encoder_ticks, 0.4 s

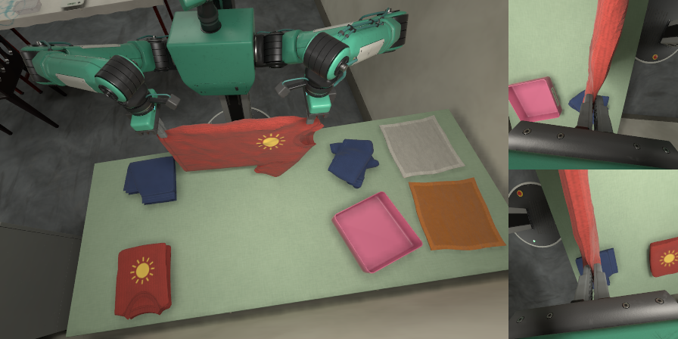R joints 127 27 -93 89 -57 104 -29, 529 -93 396, -1 -1 -100, 100 9 -1, 4. L joints 139 56 -106 99 121 -110 -40, 489 338 398, 0 0 -100, -100 -8 0, 4. Torso joints 482. Base. Camera 892 224 947, -40 -7 -91, -3 100 -6
3490,2351,988,3064,1404,3228,1713,4,3629,2683,845,3179,3426,793,1595,4,482,0,0,2048

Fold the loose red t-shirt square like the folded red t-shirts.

3458,2353,974,3067,1364,3198,1704,0,3588,2681,839,3179,3390,828,1582,4,482,0,0,2048
